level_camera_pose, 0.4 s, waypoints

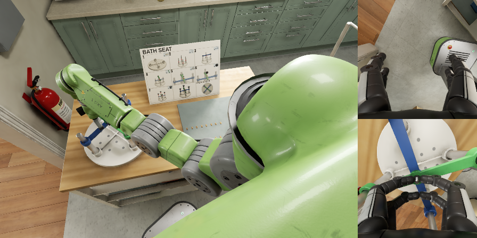R -322 637 391, 0 100 0, 62 0 -79, 8, tips 18 -12 131, 18 12 131, -18 10 129, -18 -3 129. L -442 898 -258, 0 100 0, 67 0 74, 126, tips 18 74 147, 18 -74 147, -18 -74 147, -18 74 147. Base. Head -40 57. Camera 1633, 0 84 54, 100 0 0
R420659348500600500562500421008t500500500i500500500m500500500r500500500 L389724185500600500567500574126t500500500i500500500m500500500r500500500 B500500500 E500500

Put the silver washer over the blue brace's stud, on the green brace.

R420659347500600500562500421009t500499500i500501500m500501500r500499500
